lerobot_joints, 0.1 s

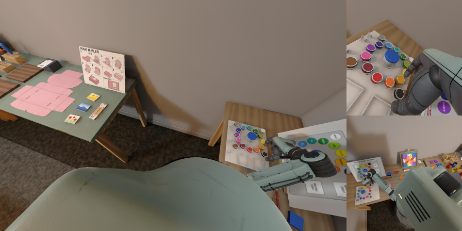R joints 44 24 100 30 -99 -45, 559 -306 79, 0 0 -100, 98 21 0, 46, tips 20 11 149, 20 100 150, 8 53 90, -13 48 80. Torso joints 576. Base. Camera 93 36 765, 49 29 -82, 51 -86 0
{"j1.pos": 44.0, "j2.pos": 23.7, "j3.pos": 99.7, "j4.pos": 30.4, "j5.pos": -99.1, "j6.pos": -44.6, "grip.pos": 40, "thumb_x.pos": 19.8, "thumb_y.pos": 11.4, "thumb_z.pos": 148.8, "index_x.pos": 19.7, "index_y.pos": 100.2, "index_z.pos": 149.6, "middle_x.pos": 8.2, "middle_y.pos": 52.7, "middle_z.pos": 89.9, "ring_x.pos": -13.3, "ring_y.pos": 48.4, "ring_z.pos": 80.4, "t1.pos": 576.3, "forward.pos": 0.0, "left.pos": 0.0, "turn_left.pos": 0.0}

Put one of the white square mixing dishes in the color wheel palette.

{"j1.pos": 44.2, "j2.pos": 23.5, "j3.pos": 100.0, "j4.pos": 30.6, "j5.pos": -99.2, "j6.pos": -44.6, "grip.pos": 40, "thumb_x.pos": 19.8, "thumb_y.pos": 11.7, "thumb_z.pos": 148.8, "index_x.pos": 19.8, "index_y.pos": 100.5, "index_z.pos": 149.6, "middle_x.pos": 8.4, "middle_y.pos": 52.7, "middle_z.pos": 90.1, "ring_x.pos": -13.3, "ring_y.pos": 48.5, "ring_z.pos": 80.6, "t1.pos": 576.3, "forward.pos": -36.3, "left.pos": 0.0, "turn_left.pos": 0.0}
